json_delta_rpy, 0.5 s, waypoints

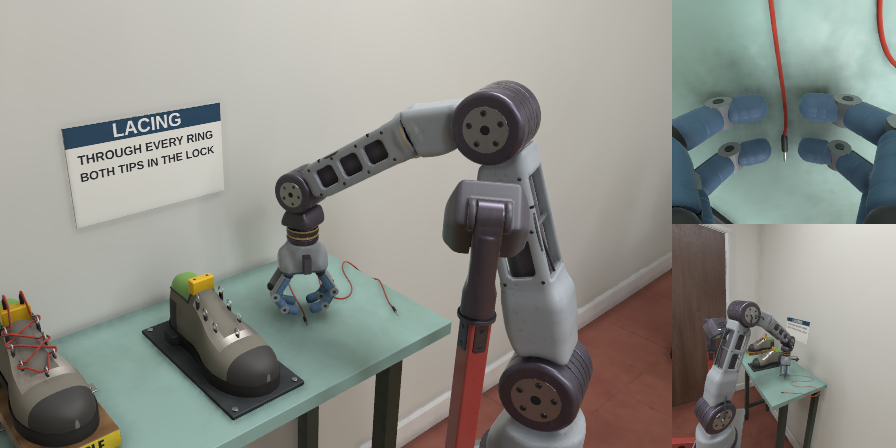R 669 310 11, 0 0 -100, -9 -100 0, 20, tips 18 -18 131, 18 18 130, -18 18 130, -18 -18 130. Base. Camera -398 609 697, 86 -29 -41, -31 -95 2

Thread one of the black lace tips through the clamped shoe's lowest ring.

{"arm": {"position": {"x": 3.6, "y": 0.3, "z": -15.9}, "rotation": {"roll": -0.3, "pitch": -0.5, "yaw": -0.5}, "thumb": {"thumb_x": 0.0, "thumb_y": 1.1, "thumb_z": 0.4}, "index": {"index_x": 0.0, "index_y": 0.3, "index_z": 0.1}, "middle": {"middle_x": 0.0, "middle_y": 0.3, "middle_z": 0.1}, "ring": {"ring_x": 0.0, "ring_y": 0.7, "ring_z": 0.8}}, "base": {"forward": 0.0, "left": -0.1, "turn_left": 0.0}}
